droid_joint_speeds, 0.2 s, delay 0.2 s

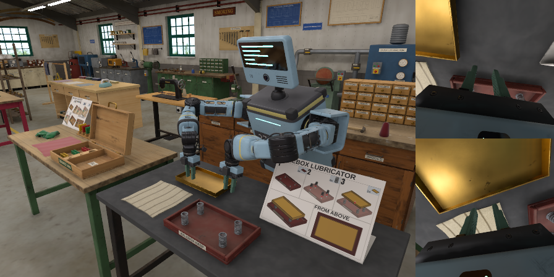R joints 118 42 -111 105 -89 72 -127, 481 -209 88, 0 1 -100, -15 99 1, 34. L joints 115 15 -106 112 -100 76 -71, 398 16 90, 13 1 -99, -17 99 -1, 34. Torso joints 451. Base. Camera 1109 954 742, -51 -80 -32, -84 54 -2

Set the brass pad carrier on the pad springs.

[0.17, 0.67, -0.23, 0.26, -0.08, -0.06, -0.57, 0.69, -0.11, -0.49, 0.12, -0.34, 0.19, 0.08, 0.32, 0.69, -0.004, 0.000, 0.000, 0.00]
